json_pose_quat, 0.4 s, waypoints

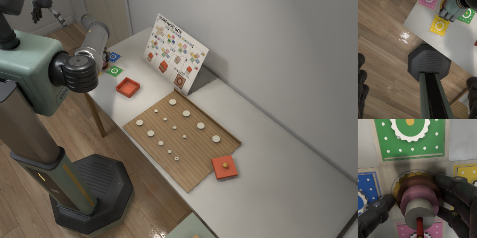R 590 57 21, -1 0 -100, -96 27 1, 60, tips 0 -39 145, 23 32 146, 0 39 147, -23 30 146. L 449 184 396, 0 0 -100, 0 -100 0, 126, tips 0 76 145, 23 -74 147, 0 -74 147, -23 -74 147. Base. Camera -494 -779 1252, 55 17 -82, 31 -95 1
{"right": {"position": [0.590, 0.057, 0.021], "rotation": [0.003, 0.606, -0.796, -0.005], "gripper": 0.060, "thumb": [0.000, -0.039, 0.145], "index": [0.023, 0.032, 0.146], "middle": [0.000, 0.039, 0.147], "ring": [-0.023, 0.030, 0.146]}, "left": {"position": [0.449, 0.184, 0.396], "rotation": [0.001, 1.000, 0.000, -0.001], "gripper": 0.126, "thumb": [0.000, 0.076, 0.145], "index": [0.023, -0.074, 0.147], "middle": [0.000, -0.074, 0.147], "ring": [-0.023, -0.074, 0.147]}, "base": [0.000, 0.000, 0.000]}

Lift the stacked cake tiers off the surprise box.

{"right": {"position": [0.590, 0.057, 0.022], "rotation": [0.002, 0.606, -0.796, 0.000], "gripper": 0.068, "thumb": [0.000, -0.044, 0.145], "index": [0.023, 0.042, 0.146], "middle": [0.000, 0.042, 0.147], "ring": [-0.023, 0.043, 0.146]}, "left": {"position": [0.449, 0.185, 0.396], "rotation": [0.000, 1.000, 0.000, -0.001]}}
